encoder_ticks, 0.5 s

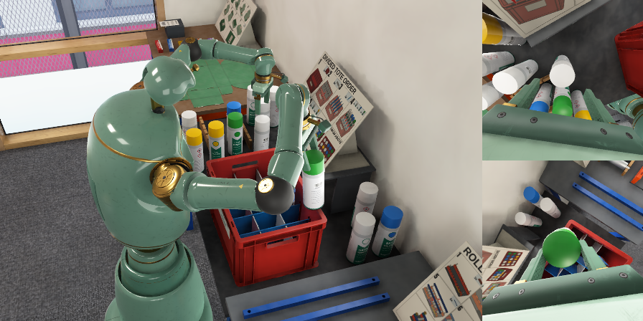R joints 131 49 -88 109 149 -136 -24, 481 -259 442, 29 -16 -94, -72 -69 -10, 63. L joints 116 49 -105 88 -113 105 -39, 553 303 265, 0 -1 -100, -68 -73 1, 85. Torso joints 269. Base. Camera -37 -1133 1264, 25 73 -64, 95 -32 1
3538,2608,1048,3288,3740,501,1780,63,3367,2604,857,3048,766,3246,1609,85,269,0,0,2048

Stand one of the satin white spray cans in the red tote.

3634,2666,979,3381,3795,509,1892,53,3367,2604,857,3050,765,3246,1610,85,269,0,0,2048
